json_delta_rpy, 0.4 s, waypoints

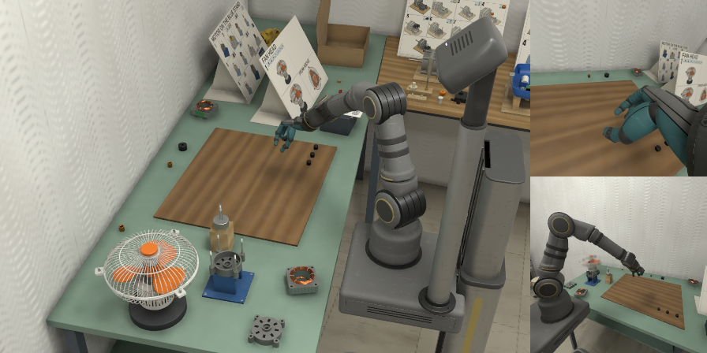R 442 -293 184, 37 33 -87, 66 -75 0, 16, tips 13 19 104, 13 59 105, 5 36 63. Base. Camera 58 1351 1297, 20 -78 -59, -97 -25 -1

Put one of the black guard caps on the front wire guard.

{"arm": {"position": {"x": -88.5, "y": -144.4, "z": -62.5}, "rotation": {"roll": -2.7, "pitch": 2.7, "yaw": -9.4}, "thumb": {"thumb_x": 0.1, "thumb_y": -0.2, "thumb_z": 0.0}, "index": {"index_x": 0.2, "index_y": 0.1, "index_z": 0.2}, "middle": {"middle_x": -0.6, "middle_y": 0.1, "middle_z": -0.3}}, "base": {"forward": 0.0, "left": 0.1, "turn_left": 0.0}}
